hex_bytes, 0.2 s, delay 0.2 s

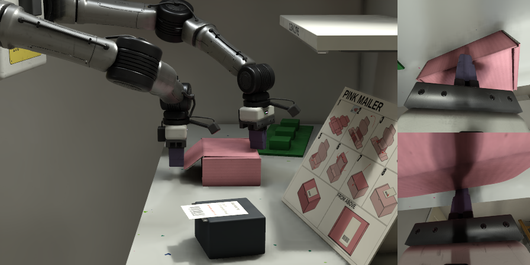R -60 460 1676, 0 100 0, 1 0 -100, 0. L 153 415 1682, 5 100 0, -57 2 -82, 0. Base. Camera 502, 0 22 98, 100 0 0

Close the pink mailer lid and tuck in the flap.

87F80573D8098527F9FF97FD80A7F8800800800FF9800800800
